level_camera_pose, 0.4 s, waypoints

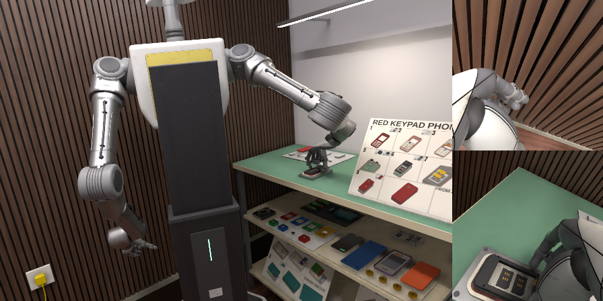R 365 444 1223, -18 98 -9, -51 -1 86, 30, tips 14 19 123, 17 82 124, 7 47 79, -11 44 70. L -434 696 1114, 57 65 50, 81 -36 -46, 104, tips 9 10 133, 25 -112 135, 6 -113 135, -11 -113 131. Base. Camera 1319, -3 25 97, 99 11 0
R591611556482598491449499586030t500500500i500500500m500500500r500500500 L391674529557565550581464454104t500500500i500500500m500500500r500500500 B500500500

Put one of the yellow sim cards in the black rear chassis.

R591608556482598491449499586029r500499502
